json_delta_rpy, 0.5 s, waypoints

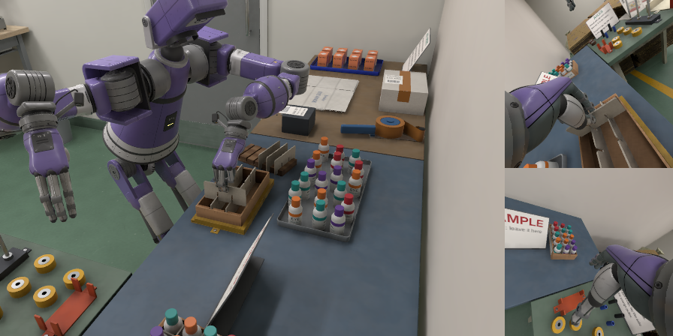R 330 -540 274, 0 0 -100, 86 -50 0, 96, tips 15 -12 123, 21 106 124, 4 106 125, -13 107 122. L 401 -148 102, 4 -6 -100, -27 96 -7, 0, tips 15 -39 124, 24 -52 126, 7 -53 126, -10 -42 56. Base. Camera 1018 -839 741, -51 68 -53, 81 59 -2

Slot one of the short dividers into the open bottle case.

{"right": {"position": {"x": 0.2, "y": 0.0, "z": -0.1}}, "left": {"position": {"x": 0.0, "y": 0.1, "z": -11.0}, "rotation": {"roll": 0.3, "pitch": -0.1, "yaw": 0.0}, "thumb": {"thumb_x": 3.0, "thumb_y": -17.5, "thumb_z": -6.5}, "index": {"index_x": -3.0, "index_y": 9.0, "index_z": -3.5}, "middle": {"middle_x": -1.0, "middle_y": 9.5, "middle_z": -5.5}, "ring": {"ring_x": 0.0, "ring_y": -1.0, "ring_z": 0.0}}, "base": {"forward": 0.0, "left": -0.1, "turn_left": 0.0}}
